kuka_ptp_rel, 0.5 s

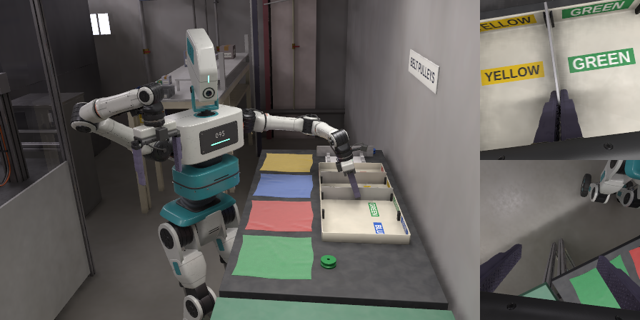R joints 8 124 20 102 -49 106 -158, 314 -400 317, 0 0 -100, 0 100 0, 128. L joints 72 56 -69 93 -117 90 71, 551 385 32, 25 19 -95, 61 -80 0, 4. Torso joints 375. Base. Camera 1429 -1098 844, -68 64 -36, 70 72 -5

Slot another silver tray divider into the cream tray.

L: PTP_REL {A1 0.18, A2 0.07, A3 0.14, A4 -0.01, A5 0.07, A6 0.15, A7 -0.10}
L: GRIP(27.7)
